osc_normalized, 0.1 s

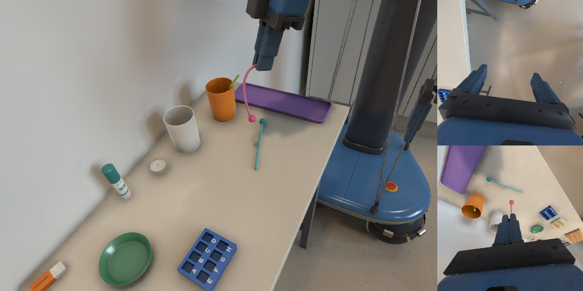R 511 -192 1018, 23 -18 -96, 62 78 1, 4. L 533 114 958, 0 0 -100, 0 100 0, 94. Camera 927 8 1294, -54 -44 -72, -51 85 -14

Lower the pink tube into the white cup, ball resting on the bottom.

[0.030, -0.126, 0.028, 0.000, 0.000, 0.000, 1.00, 0.000, 0.000, 0.000, 0.000, 0.000, 0.000, -1.00]
